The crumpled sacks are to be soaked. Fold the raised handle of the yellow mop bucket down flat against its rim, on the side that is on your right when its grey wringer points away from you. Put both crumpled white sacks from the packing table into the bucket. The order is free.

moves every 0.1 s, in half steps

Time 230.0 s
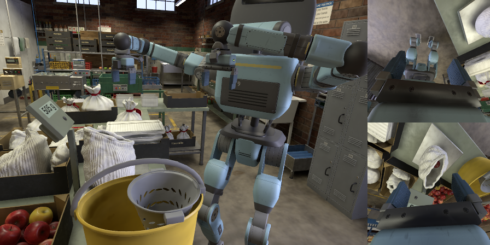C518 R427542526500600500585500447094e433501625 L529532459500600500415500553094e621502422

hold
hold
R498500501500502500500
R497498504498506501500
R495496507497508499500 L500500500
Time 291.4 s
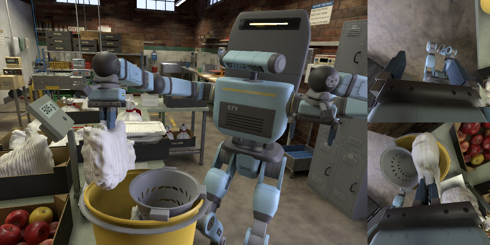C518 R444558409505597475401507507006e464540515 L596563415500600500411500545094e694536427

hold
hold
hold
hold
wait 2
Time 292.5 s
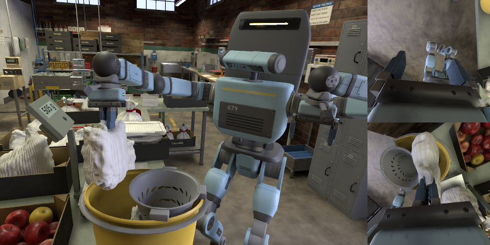C518 R444558409505597475401507507006e464540515 L596563415500600500411500545094e694536427

hold
hold
hold
hold
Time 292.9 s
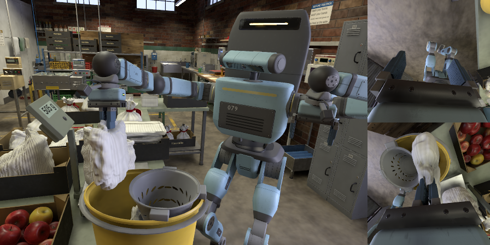C518 R444558409505597475401507507006e464540515 L596563415500600500411500545094e694536427

hold
hold
hold
hold
hold
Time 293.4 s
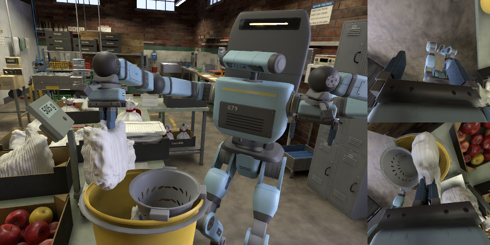C518 R444558409505597475401507507006e464540515 L596563415500600500411500545094e694536427

hold
hold
hold
hold
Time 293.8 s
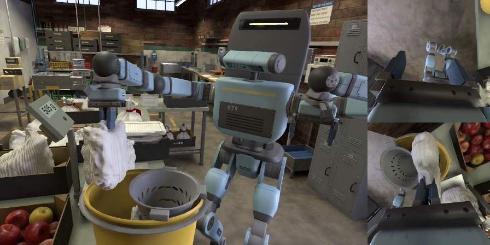C518 R444558409505597475401507507006e464540515 L596563415500600500411500545094e694536427

hold
hold
hold
hold
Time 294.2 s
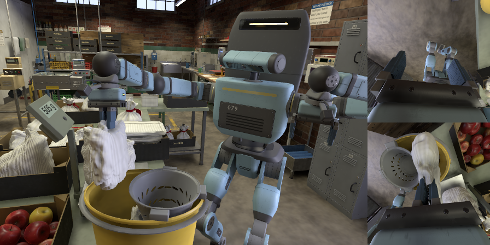C518 R444558409505597475401507507006e464540515 L596563415500600500411500545094e694536427

hold
hold
hold
hold
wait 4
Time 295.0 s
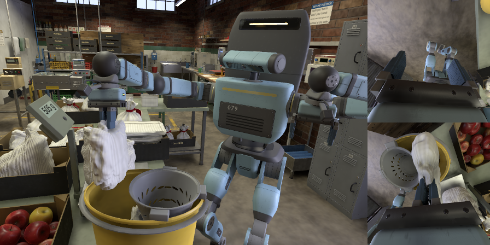C518 R444558409505597475401507507006e464540515 L596563415500600500411500545094e694536427

hold
hold
hold
hold
hold
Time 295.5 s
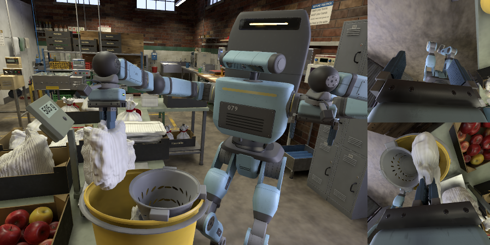C518 R444558409505597475401507507006e464540515 L596563415500600500411500545094e694536427

hold
hold
hold
hold
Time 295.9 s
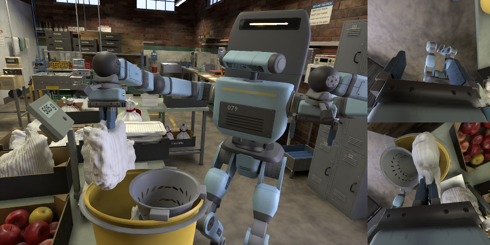C518 R444558409505597475401507507006e464540515 L596563415500600500411500545094e694536427

hold
hold
hold
hold
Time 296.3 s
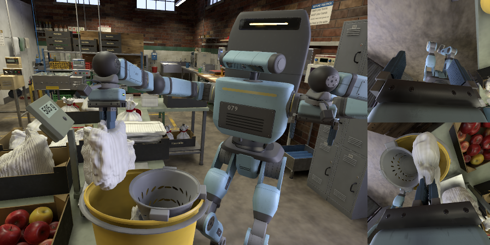C518 R444558409505597475401507507006e464540515 L596563415500600500411500545094e694536427

hold
hold
hold
hold
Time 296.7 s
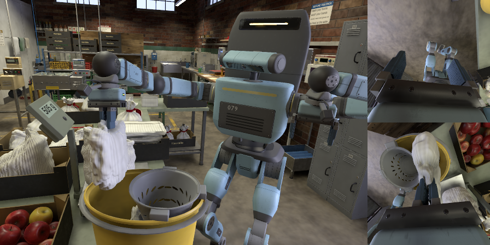C518 R444558409505597475401507507006e464540515 L596563415500600500411500545094e694536427

hold
hold
hold
hold
hold
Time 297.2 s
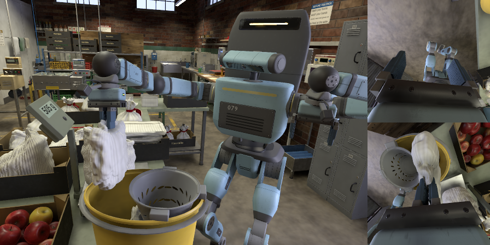C518 R444558409505597475401507507006e464540515 L596563415500600500411500545094e694536427

hold
hold
hold
hold
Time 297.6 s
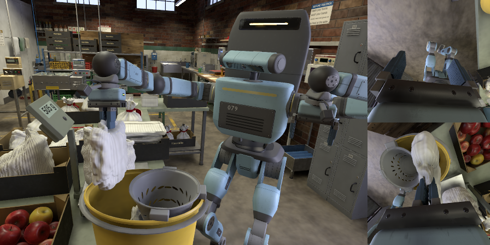C518 R444558409505597475401507507006e464540515 L596563415500600500411500545094e694536427

hold
R500522500
R498546501
R496566500501500497500
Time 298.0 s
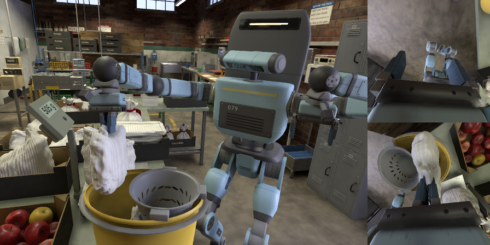C518 R444563409505597475400507507006e462543516 L596563415500600500411500545094e694536427

R495578498
R497582499499500498500
R498580501499498498500
R498576501500498496500
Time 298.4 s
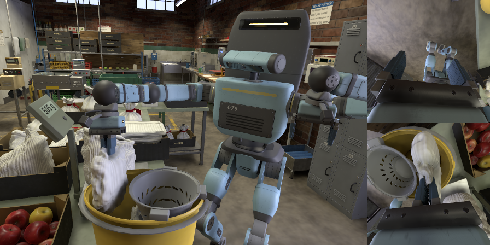C518 R443581409507597475401509506006e458553518 L596563415500600500411500545094e694536427

R498572501
R500568500
R502564499501500497500
R502562499500500496500
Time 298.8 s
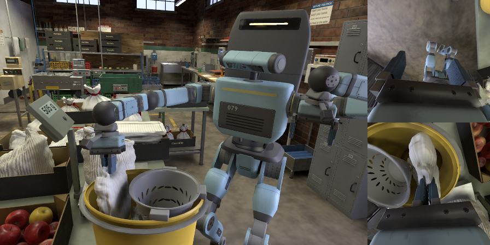C518 R443596409510596475401511506006e457561519 L596563415500600500411500545094e694536427

R502560499
R504560500499500498500
R506560499500500496500
R509562500
